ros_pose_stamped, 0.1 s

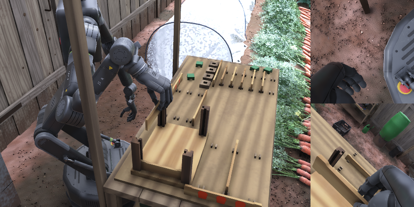R 248 -576 1087, 4 -2 -100, 93 -36 5, 3, tips 16 38 124, 21 57 126, 4 55 125, -12 51 122, -27 52 110. L 170 251 411, -65 5 -76, -76 8 65, 42, tips 15 -18 125, 21 -75 125, 4 -75 125, -12 -76 122, -27 -78 109. Base. Camera 84 -1395 1672, 14 81 -57, 98 -18 -1
right_pose: {position: {x: 0.2481, y: -0.5756, z: 1.0870}, orientation: {x: 0.825, y: 0.565, z: 0.012, w: 0.021}}
right_gripper: {position: 0.0031}
right_thumb: {thumb_x: 0.0159, thumb_y: 0.0376, thumb_z: 0.1243}
right_index: {index_x: 0.0210, index_y: 0.0569, index_z: 0.1258}
right_middle: {middle_x: 0.0039, middle_y: 0.0546, middle_z: 0.1249}
right_ring: {ring_x: -0.0122, ring_y: 0.0511, ring_z: 0.1217}
right_little: {little_x: -0.0272, little_y: 0.0521, little_z: 0.1096}
left_pose: {position: {x: 0.1701, y: 0.2506, z: 0.4112}, orientation: {x: 0.631, y: -0.695, z: -0.253, w: 0.236}}
left_gripper: {position: 0.0417}
left_thumb: {thumb_x: 0.0151, thumb_y: -0.0183, thumb_z: 0.1245}
left_index: {index_x: 0.0210, index_y: -0.0747, index_z: 0.1252}
left_middle: {middle_x: 0.0041, middle_y: -0.0753, middle_z: 0.1253}
left_ring: {ring_x: -0.0124, ring_y: -0.0759, ring_z: 0.1217}
left_little: {little_x: -0.0273, little_y: -0.0777, little_z: 0.1090}
base: {forward: 0.0000, left: 0.0000, turn_left: 0.000}

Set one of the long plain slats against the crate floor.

right_pose: {position: {x: 0.2213, y: -0.5637, z: 1.0791}, orientation: {x: 0.823, y: 0.568, z: 0.012, w: 0.020}}
right_gripper: {position: 0.0000}
right_thumb: {thumb_x: 0.0162, thumb_y: 0.0524, thumb_z: 0.1190}
right_index: {index_x: 0.0208, index_y: 0.0470, index_z: 0.1218}
right_middle: {middle_x: 0.0044, middle_y: 0.0528, middle_z: 0.1242}
right_ring: {ring_x: -0.0121, ring_y: 0.0484, ring_z: 0.1199}
right_little: {little_x: -0.0271, little_y: 0.0521, little_z: 0.1096}
left_pose: {position: {x: 0.1703, y: 0.2502, z: 0.4112}, orientation: {x: 0.631, y: -0.695, z: -0.253, w: 0.236}}
left_gripper: {position: 0.0415}
left_thumb: {thumb_x: 0.0147, thumb_y: -0.0183, thumb_z: 0.1240}
left_index: {index_x: 0.0209, index_y: -0.0749, index_z: 0.1252}
left_middle: {middle_x: 0.0041, middle_y: -0.0752, middle_z: 0.1254}
left_ring: {ring_x: -0.0124, ring_y: -0.0757, ring_z: 0.1217}
left_little: {little_x: -0.0270, little_y: -0.0773, little_z: 0.1089}
base: {forward: 0.0001, left: 0.0001, turn_left: 0.000}
